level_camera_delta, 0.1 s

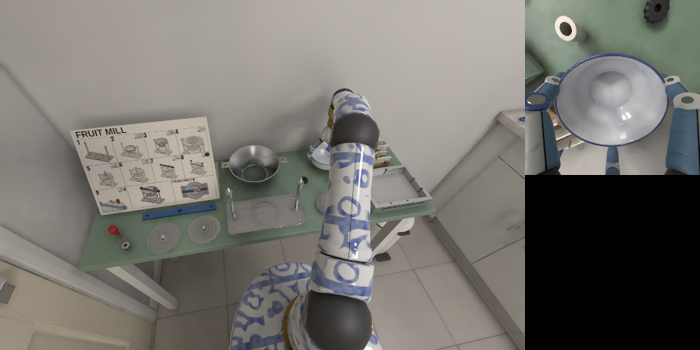R 260 672 668, -1 100 0, -65 0 76, 128, tips 0 -75 147, 61 36 147, -61 35 147. Base. Head -11 50. Camera 1548, 0 77 64, 100 0 0

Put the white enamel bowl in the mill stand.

R471467496500502500485t500516503i480486503m519486503 B500500500
